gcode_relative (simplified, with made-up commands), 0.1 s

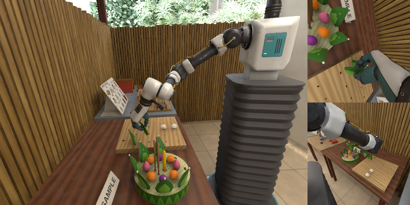R 306 -618 124, -49 2 -87, 59 -73 -35, 9, tips 15 36 124, 24 60 125, 6 60 125, -10 42 58, -22 41 52. Base. Camera 959 -391 493, -91 -23 -33, -23 97 -4

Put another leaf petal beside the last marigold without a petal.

G91 G1 X9.0 Y0.7 Z7.0 A0.6 B0.6 C7.1 S0.0
